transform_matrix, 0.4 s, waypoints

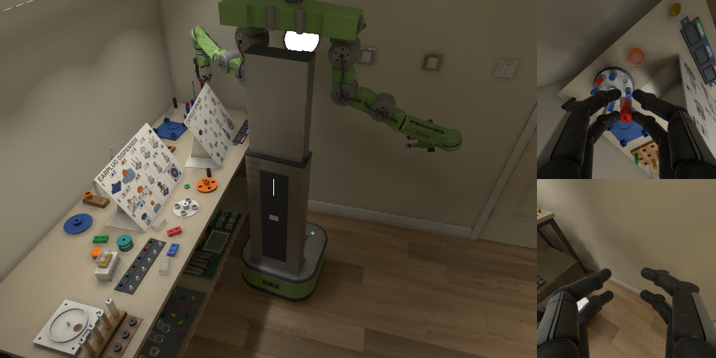R 264 -547 160, 67 51 -54, 60 -80 0, 40, tips 18 -28 147, 18 28 146, -18 28 146, -18 -28 147. L 340 627 242, -1 0 -100, -53 -85 0, 14, tips 18 15 147, 18 -15 147, -18 -16 147, -18 15 146. Base. Camera -1347 -462 1150, 71 29 -64, 37 -93 -1
right matrix: 0.428 0.604 0.672 0.264 0.325 -0.797 0.509 -0.547 0.843 0.001 -0.538 0.160; gripper: 0.040; thumb: 0.018 -0.028 0.147; index: 0.018 0.028 0.146; middle: -0.018 0.028 0.146; ring: -0.018 -0.028 0.147
left matrix: 0.846 -0.533 -0.007 0.340 -0.533 -0.846 0.003 0.627 -0.007 0.001 -1.000 0.242; gripper: 0.014; thumb: 0.018 0.015 0.147; index: 0.018 -0.015 0.147; middle: -0.018 -0.016 0.147; ring: -0.018 0.015 0.146
base: 0.000 0.000 0.000

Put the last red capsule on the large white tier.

right matrix: 0.427 0.604 0.673 0.264 0.336 -0.797 0.502 -0.546 0.839 0.012 -0.544 0.160; index: 0.018 0.029 0.146; ring: -0.018 -0.028 0.146
left matrix: 0.820 -0.572 0.003 0.345 -0.572 -0.820 0.005 0.627 -0.001 -0.005 -1.000 0.154; gripper: 0.015; thumb: 0.018 0.016 0.147; index: 0.018 -0.016 0.147; middle: -0.018 -0.007 0.143; ring: -0.018 0.006 0.143
